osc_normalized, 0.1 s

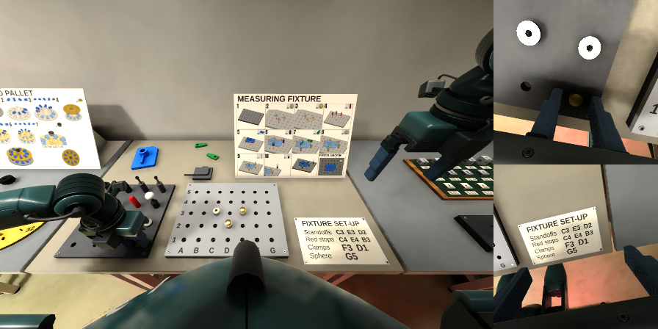R 332 -306 242, 0 0 -100, 0 -100 0, 110. L 282 292 31, 0 0 -100, 0 -100 0, 32. Base. Head 0 44. Camera 112 0 480, 72 0 -69, 0 -100 0

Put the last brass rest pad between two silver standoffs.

[0.000, 0.000, 0.000, 0.000, 0.000, 0.000, -1.00, -0.002, 0.000, -0.005, 0.000, 0.000, 0.000, 0.41, 0.000, 0.000, 0.000, 0.000, 0.000]
